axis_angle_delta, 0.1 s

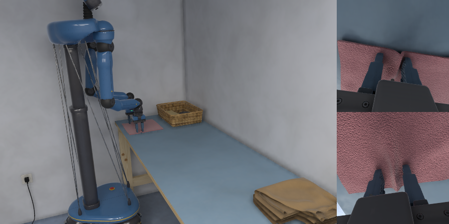R 314 -67 16, 0 0 -100, 100 -5 0, 33. L 325 175 16, 1 0 -100, 100 -5 1, 33. Base. Camera -343 -2194 788, 38 88 -28, 91 -41 -5

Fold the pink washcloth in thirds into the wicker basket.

right position: 0.0 0.0 -0.2; gripper: 3.3
left position: 0.0 0.0 -0.2; gripper: 3.3
base: 0.0 0.0 0.0
